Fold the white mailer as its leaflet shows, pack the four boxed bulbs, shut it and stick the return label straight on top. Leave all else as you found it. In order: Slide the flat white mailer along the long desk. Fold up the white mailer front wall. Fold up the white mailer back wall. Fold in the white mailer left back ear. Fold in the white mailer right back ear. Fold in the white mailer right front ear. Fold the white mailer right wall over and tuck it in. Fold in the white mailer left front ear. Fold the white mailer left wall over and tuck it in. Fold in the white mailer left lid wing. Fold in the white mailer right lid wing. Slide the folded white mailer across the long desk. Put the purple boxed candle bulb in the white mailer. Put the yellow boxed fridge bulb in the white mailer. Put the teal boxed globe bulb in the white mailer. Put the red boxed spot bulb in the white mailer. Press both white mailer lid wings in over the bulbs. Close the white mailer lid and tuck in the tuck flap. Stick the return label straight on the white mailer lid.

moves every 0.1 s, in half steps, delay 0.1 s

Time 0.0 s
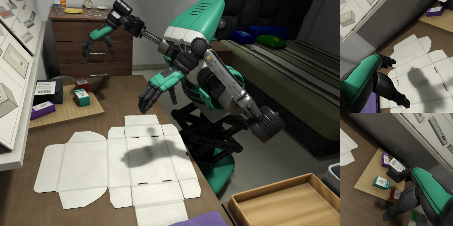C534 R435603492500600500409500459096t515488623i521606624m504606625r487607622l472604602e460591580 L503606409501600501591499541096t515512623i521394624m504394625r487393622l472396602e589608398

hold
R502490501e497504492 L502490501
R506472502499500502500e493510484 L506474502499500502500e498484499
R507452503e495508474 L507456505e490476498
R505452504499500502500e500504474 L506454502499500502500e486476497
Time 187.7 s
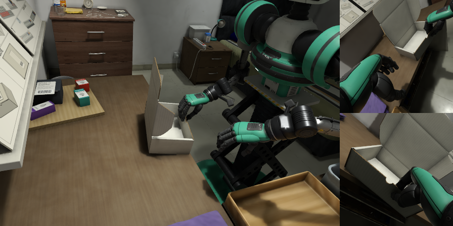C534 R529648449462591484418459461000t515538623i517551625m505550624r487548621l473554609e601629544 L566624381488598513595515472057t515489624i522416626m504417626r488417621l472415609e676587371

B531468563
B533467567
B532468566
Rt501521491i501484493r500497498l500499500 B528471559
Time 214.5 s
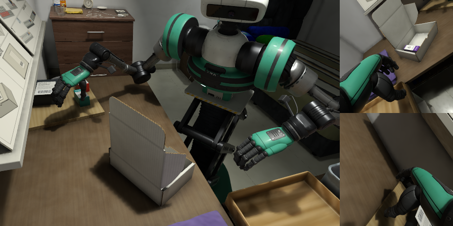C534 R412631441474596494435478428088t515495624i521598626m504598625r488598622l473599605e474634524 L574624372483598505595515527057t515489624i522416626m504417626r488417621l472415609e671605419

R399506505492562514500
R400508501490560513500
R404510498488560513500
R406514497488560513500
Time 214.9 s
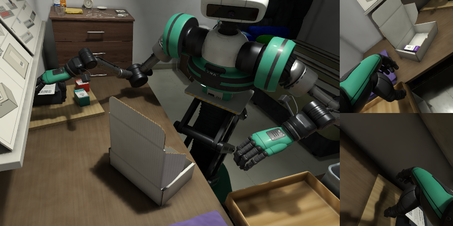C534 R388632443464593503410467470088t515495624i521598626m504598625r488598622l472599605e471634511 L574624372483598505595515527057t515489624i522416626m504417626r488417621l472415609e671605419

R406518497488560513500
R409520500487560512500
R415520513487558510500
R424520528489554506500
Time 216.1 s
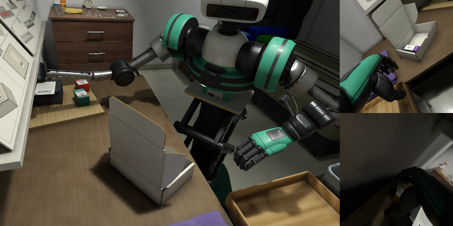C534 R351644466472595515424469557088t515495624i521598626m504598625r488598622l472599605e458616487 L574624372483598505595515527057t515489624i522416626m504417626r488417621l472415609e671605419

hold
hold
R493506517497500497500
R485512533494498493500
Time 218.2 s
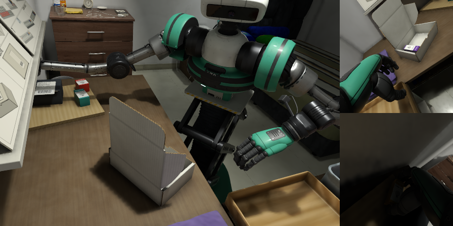C534 R346653478487599501420489559066t515505624i521586626m504586625r488583622l473587609e454612492 L574624372483598505595515527057t515489624i522416626m504417626r488417621l472415609e671605419

Rt500513500i500499500m500500499
Ri500495500m499497500
Ri500493500m499494500r500499500l500499500
Ri500492500m500493500
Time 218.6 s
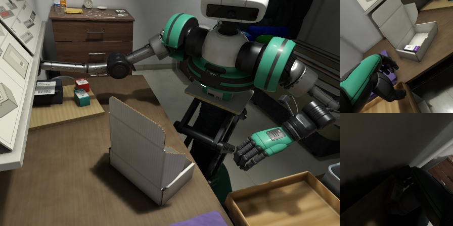C534 R346653477487599501420489559066t515508625i521589626m504589625r488584622l473586609e454612492 L574624372483598505595515527057t515489624i522416626m504417626r488417621l472415609e671605419

hold
hold
hold
R501498496502500501500
R507482481507500509500
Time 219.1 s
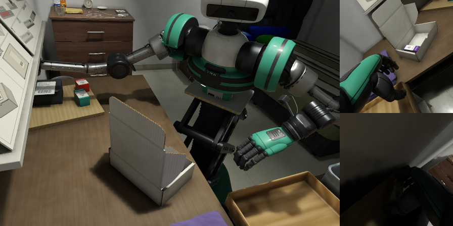C534 R347653477487599501420488559065t515507625i521588625m504588625r488583622l473585609e454612491 L574624372483598505595515527057t515489624i522416626m504417626r488417621l472415609e671605419

R515466463512500518500
R530458435516494524500
R548458413516484526500
R564468409512470520500
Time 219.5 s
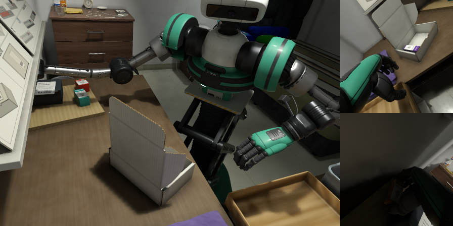C534 R352644464470595511421469552065t515507625i521588625m504588625r488583622l473585609e460620489 L574624372483598505595515527057t515489624i522416626m504417626r488417621l472415609e671605419

R575478414509456514500e547564534
R585484422507446509500e546560551
R592484431506440507500
R599482447507438503500
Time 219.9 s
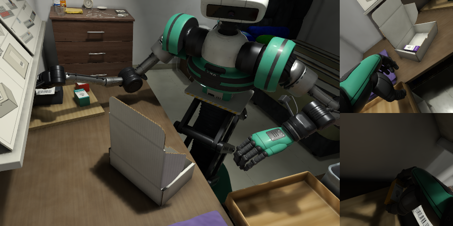C534 R369640447459591503411459518065t515507625i521588625m504588625r488583622l473585609e470633499 L574624372483598505595515527057t515489624i522416626m504417626r488417621l472415609e671605419

R604484460510438497500
R609484475511438494500e526518579
R611484486512438492500e520506585
R613484491512436492500
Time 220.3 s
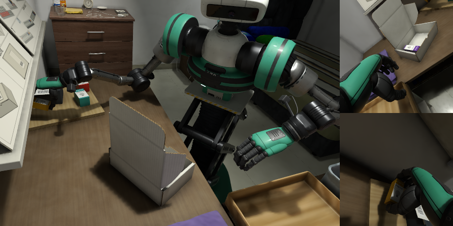C534 R396636440463593491413462468065t515507625i521588625m504588625r488583622l473585609e477638515 L574624372483598505595515527057t515489624i522416626m504417626r488417621l472415609e671605419

R613484493514436491500
R611486491514438491500
R611486491513438490500
R611484491513438488500
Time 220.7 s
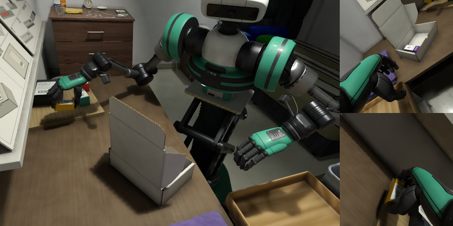C534 R421634437474596486435472429065t515507625i521587625m504588625r488583622l473585609e479636528 L574624372483598505595515527057t515489624i522416626m504417626r488417621l472415609e671605419

R613484491514440486500
R614488490513444484500
R612490489514446480500
R612492489515450478500
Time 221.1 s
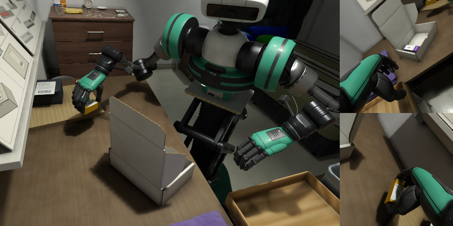C534 R443632435488599488463485408065t515507625i521588625m504588625r488583622l473585609e476632532 L574624372483598505595515527057t515489624i522416626m504417626r488417621l472415609e671605419

R612492489516452476500
R612492489517454474500
R610494488517456474500
R607494480513464477500
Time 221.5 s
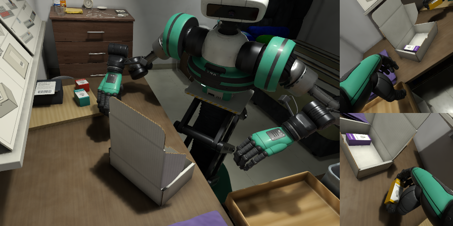C534 R471631432509600501498502400065t515507625i521588625m504588625r488583622l473585609e470629526 L574624372483598505595515527057t515489624i522416626m504417626r488417621l472415609e671605419

R602496472512474481500e487508436
R591498457507492488500e496514429
R576500440500510494500e505516429
R561500429496528500500e511516429
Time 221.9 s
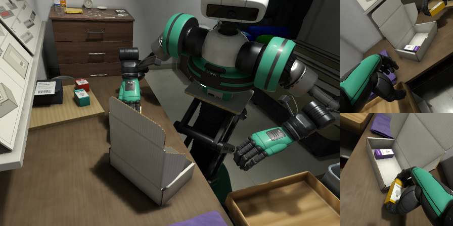C534 R489631422516599505500506400065t515507625i521588625m504588625r488583622l473585609e468632512 L574624372483598505595515527057t515489624i522416626m504417626r488417621l472415609e671605419

R548502424493540506500e518516428
R542504422490546509500
R538504421489548511500
R536506420490550513500
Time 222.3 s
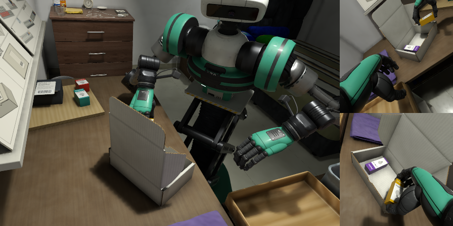C534 R498632404509599495466499406065t515507625i521587625m504588625r488583622l473585609e473634495 L574624372483598505595515527057t515489624i522416626m504417626r488417621l472415609e671605419

R537506418490550513500
R539504419489548511500
R537504424489546511500e542488416
R521502452494530509500e522486446
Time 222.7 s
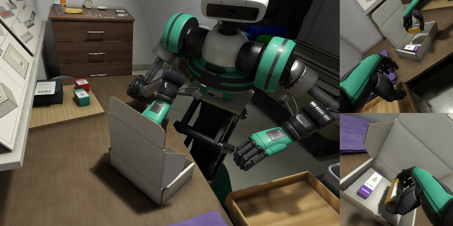C534 R505633389499599488439490421065t515507625i521588625m504588625r488583622l473585609e482634476 L574624372483598505595515527057t515489624i522416626m504417626r488417621l472415609e671605419

Re506492481
hold
R499500502
R501504498
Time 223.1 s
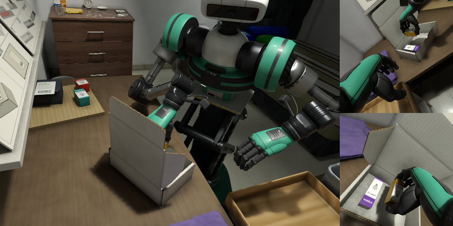C534 R505633387497599488436488424065t515507625i521587625m504588625r488583622l473585609e483633473 L574624372483598505595515527057t515489624i522416626m504417626r488417621l472415609e671605419

R504524491t501511500i499494500m500495499
R505546487
R504560491
R501566496498500499500
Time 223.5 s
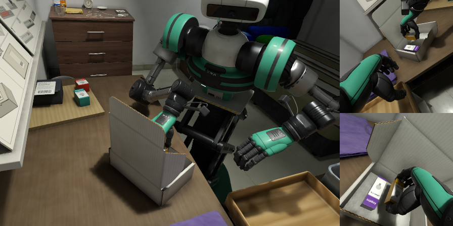C534 R506641385497599488436489424065t516507625i520587625m504587625r488583622l473585609e484635476 L574624372483598505595515527057t515489624i522416626m504417626r488417621l472415609e671605419

R502564501
R502558501
R503546497e499506513
R504532495
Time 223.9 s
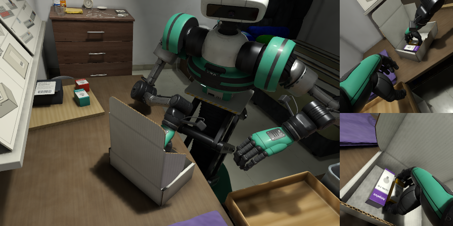C534 R507654384497599487436488424065t516507625i520587625m504587625r488583622l473585609e485638481 L574624372483598505595515527057t515489624i522416626m504417626r488417621l472415609e671605419

R503516497
hold
R502500501
hold
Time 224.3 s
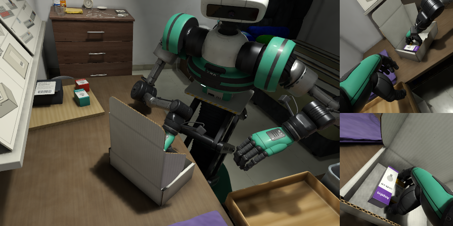C534 R507656384497599487436488424065t516507625i520587625m504587625r488583622l473585609e485638481 L574624372483598505595515527057t515489624i522416626m504417626r488417621l472415609e671605419

Rt499512499i500494500
hold
Rt500506500i500497500m500498500
Rt501500500i499500500m500499500
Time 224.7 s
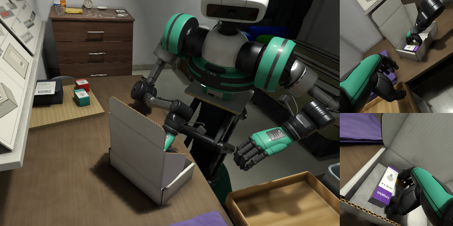C534 R507656384497599487436488424066t515507624i520588625m504588625r488583622l473585609e485638481 L574624372483598505595515527057t515489624i522416626m504417626r488417621l472415609e671605419

Rt501499500i500501500m500501500r500501500l500501500
Rt500498500i500502500m500502500r500502500l500502500
Rt500498500i500502500m500503500r500503500
Rt500498500i500503500m500503500r500504500l500503500
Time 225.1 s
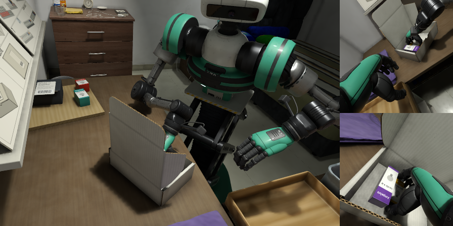C534 R507656384497599487436488424070t515504624i520590625m504590625r488585622l473587609e485638481 L574624372483598505595515527057t515489624i522416626m504417626r488417621l472415609e671605419

Rt500494500i500506500m500506500r500511500l500507498
Rr500511500l500507498
Ri501503500l500506498
hold
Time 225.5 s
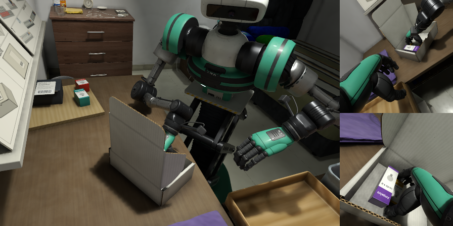C534 R507656384497599487436488424082t515498624i521595625m504595625r488596622l473595607e485638481 L574624372483598505595515527057t515489624i522416626m504417626r488417621l472415609e671605419

Rl499502499
hold
R499486502
R497462501
R497456501
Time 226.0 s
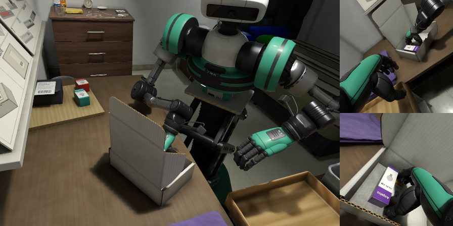C534 R507654384497599487436488424082t515498624i521595625m504596625r488597622l472596606e485637480 L574624372483598505595515527057t515489624i522416626m504417626r488417621l472415609e671605419

R499476502
hold
hold
R500498500 L500498500
R500486500e520498504 L500486500e493504501
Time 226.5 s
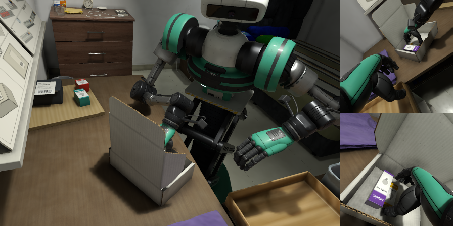C534 R507650384497599487436488424082t515498624i521595625m504596625r488597622l472596606e485637479 L574624372483598505595515527057t515489624i522416626m504417626r488417621l472415609e671605419

R500468500e542490513 L501468503e488502504
R500452500499500502500e554478515 L501452503497500501500e486490503
R501446503e555472513 L501446503e487480499
R501452503e549470511 L500450500e488474497
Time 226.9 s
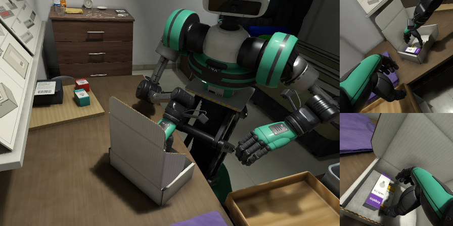C534 R507640384497599487436488424082t515498624i521595625m504596625r488597622l472597606e495633481 L574614372483598504595516527057t515489624i522416626m504417626r488417621l472415609e668603419

R500460500e542468513 L498458499e492472499
R498468499e542468513 L498466499e493470501
R500474500e545468516 L500474500e491474505
R500488500501500498500e545478516 L500486500501500498500e491484507
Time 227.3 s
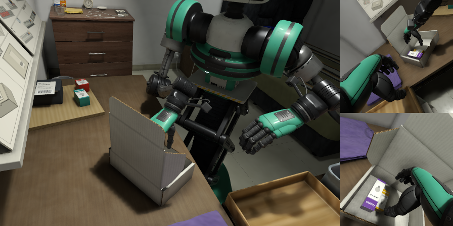C534 R507633384497599487436488424082t515498624i521595625m504596625r488597622l472597606e505626484 L574607372483598504595515527057t515489624i522416626m504417626r488417621l472415609e667597419

Re530492510
hold
hold
R500496500 L498498499
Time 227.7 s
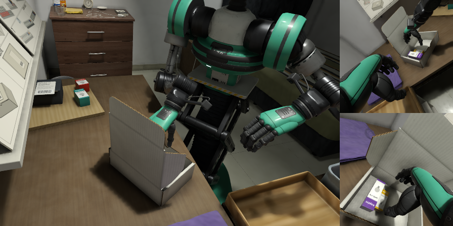C534 R507632384498599487436489424082t515498624i521595625m504596625r488597622l472597606e509625485 L574606372484599505595515527057t515489624i522416626m504417626r488417621l472415609e666597420

R501496503t500499500i500501500m500501500l500501500
R487496533501484503500t500494500i500507500m500506500r500506499l500505498e463506533
R466496575501460507500t500490499i500510499m500511500r500510499l500507496e429510581
R453496602501446507500r500508500e415506615
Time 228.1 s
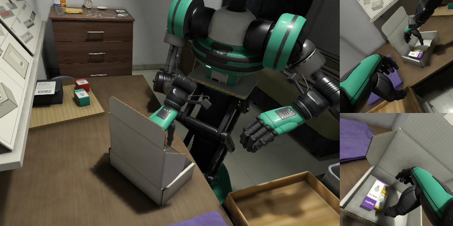C534 R505632389497599488443488419091t515494624i521601626m504599625r488600622l472600605e501626493 L574607371483599505595515527057t515489624i522416626m504417626r488417621l472415609e666597420

R452494610501440507500i500503499r500505500l500504498
R452494610503440508500
R451492605504444506500
R445492601504448506500
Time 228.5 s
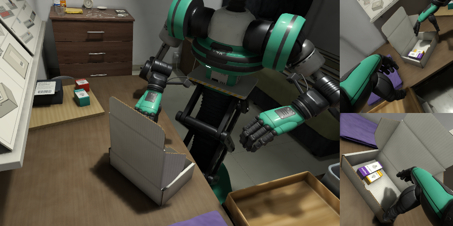C534 R494631412496599488483487402096t515488623i521605624m504606625r488607622l472604603e484621521 L574606372484599504595515527057t515489624i522416626m504417626r488417621l472415609e666597420

R435494597504454506500
R424494588505462504500e455424607
R416494581503470503500e477430590
R412496575503476503500e491442576
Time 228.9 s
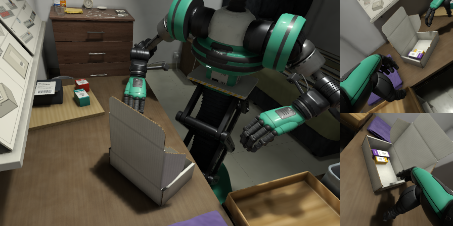C534 R480630432495599489515490402096t515488623i521605624m504607625r488607622l472604602e475606544 L574606372483599504595515527057t515489624i522416626m504417626r488417621l472415609e666597420

R409498571503480503500e502456559
R405496570503480503500e509472542
R405496572503480503500
R405498572503480503500
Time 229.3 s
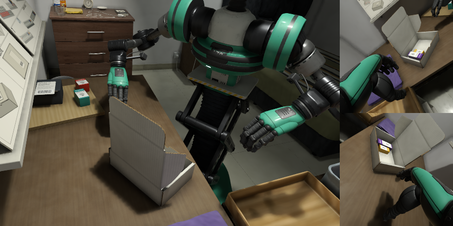C534 R460629448494599489530491405096t515488623i521605624m504607625r488607622l472604602e477599554 L574606372483599504595515527057t515489624i522416626m504417626r488417621l472415609e666597420

R405498572503480503500
R406496572503480503500
R406496572503482503500
R405496570505482504500
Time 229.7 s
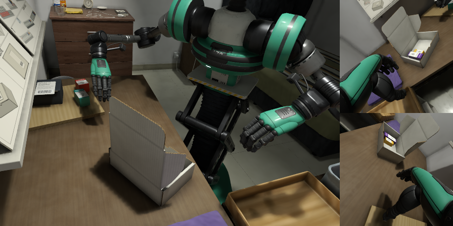C534 R438629465493599489545493411096t515488623i521605624m504607625r488607622l472604602e476597556 L574606372483599504595515527057t515489624i522416626m504417626r488417621l472415609e666597420

R405496570505480504500
R410504569503480503500
R416514565503482503500
R441536545504488501500
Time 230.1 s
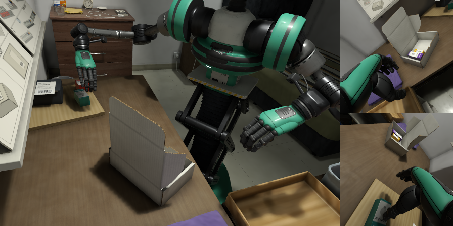C534 R421630478493599490556496418096t515488623i521605624m504607625r488607622l472604602e470592553 L574606372484599504595515527057t515489624i522416626m504417626r488417621l472415609e666597420

R472560521
R491552507
R499522502
hold
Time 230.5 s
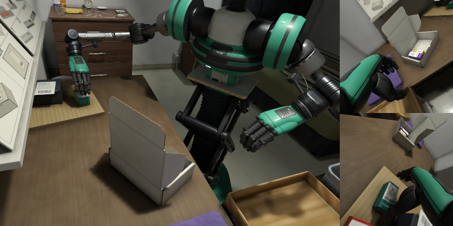C534 R415639483493599491559497420096t515488623i521605624m504607625r488607622l472604602e469593551 L574606372484599504595515527057t515489624i522416626m504417626r488417621l472415609e666597420

hold
R496520500500502500500e500498500
R491542501500504500500e501502498
R493546501
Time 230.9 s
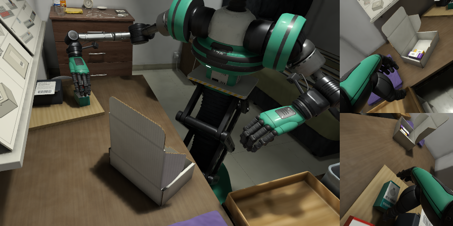C534 R414644483493599491558497419096t515488623i521605624m504607625r488607622l472604602e469593551 L574606372484599504595515527057t515489624i522416626m504417626r488417621l472415609e666597420

R497540501
R500524500
hold
hold
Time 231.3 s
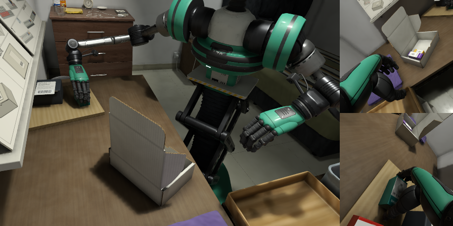C534 R414649483493599491558497419096t515488623i521605624m504607625r488607622l472604602e469594550 L574606372484599504595515527057t515489624i522416626m504417626r488417621l472415609e666597420

hold
Rt500510501i500495501m500494500r500494500l500496502
Rt500515501i500489501m500488500r500489500l500491504
R500500500t500515501i500488501m500488500r500488500l500490505
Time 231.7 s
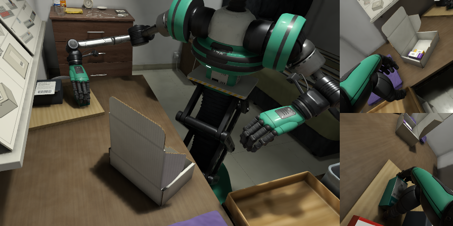C534 R414649483492599491558497419089t515496624i521600626m504601625r488601622l473598606e469594550 L574606372484599504595515527057t515489624i522416626m504417626r488417621l472415609e666597420

Rt500498500i500503499m500488500r500488500
Rt500503501i500503500m501500500r500496500l500501500
Rt500510501i500500501r499500500
Rt500518501i500493501m500502500r500501500
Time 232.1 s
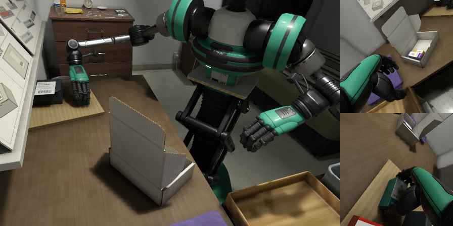C534 R414649483492599491558497419084t516499624i521599626m504596625r487596621l473593608e469594550 L574606372484599504595515527057t515489624i522416626m504417626r488417621l472415609e666597420

Rm500498500r500498500
Rt500512501m500496501r501496501
hold
Rm500496500
Rr500497500
hold
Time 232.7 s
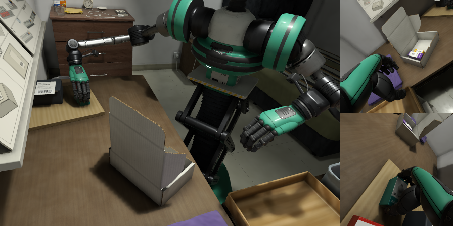C534 R414649483492599491558497419081t516500625i521597626m504596625r487596622l473593608e469594550 L574606372484599504595515527057t515489624i522416626m504417626r488417621l472415609e666597420

hold
R500488500
R500468500
R506440496500502500500
R515414489500504500500
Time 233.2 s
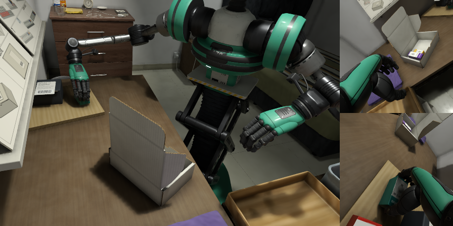C534 R414643483492599491557497418081t516500625i521597626m504596625r487596621l473593608e469593551 L573606372484599504595515527057t515489624i522416626m504417626r488417621l472415609e666597420

R539418473501510498500
R568452449502516494500
R586480435503520493500
R592490431503524493500e523514513
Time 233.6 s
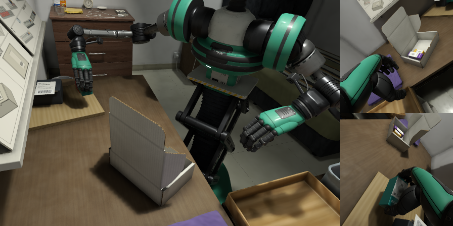C534 R425631475494600493550497413081t516500625i521597626m504596625r487596621l473593608e473594555 L574606372484599504595515527057t515489624i522416626m504417626r488417621l472415609e666597420

R594492432503524493500e517508511
R593492434500522494500e511508504
R594494432500522494500
R594494432501524492500
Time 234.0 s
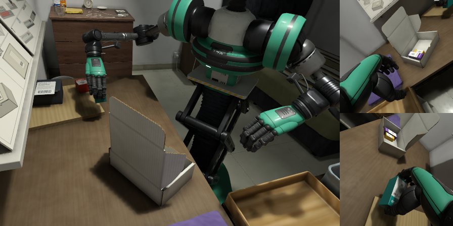C534 R447630459498600497532497405081t516500625i521597626m504596625r487596621l473593608e475595556 L574606372484599504595515527057t515489624i522416626m504417626r488417621l472415609e666597420

R592492431501524492500
R592492431502522494500t498511500r501496500
R592492431502522494500
R592492431500524494500
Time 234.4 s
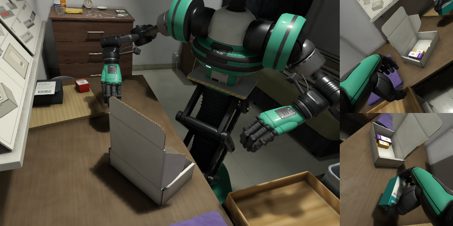C534 R468628444502600499515499401081t515500624i521597626m504596625r488596621l473593608e469594550 L574606372484599504595515527057t515489624i522416626m504417626r488417621l472415609e666597419

R586494431500526494500e479532434
R578498428501528498500e498560413
R570500422499532502500
R560502421500536504500
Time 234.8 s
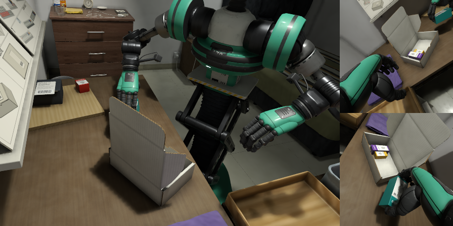C534 R483628430504600500497500400081t515500624i521597626m504596625r488596621l473593608e467605532 L574606372484599504595515527057t515489624i522416626m504417626r488417621l472415609e666596419

R550506419501540507500
R542508418500542511500t500512501r500496501
R535510417499542513500
R533512418501542513500
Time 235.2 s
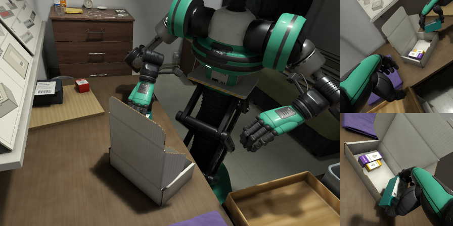C534 R493629412499600500467499406081t515500624i521597626m504596625r488596621l473593608e476616506 L574606372484599504595515527057t515489624i522416626m504417626r488417621l472415609e666597420

R533512418501544513500
R533512416501544513500
R526508435502532512500
R512504470501516507500
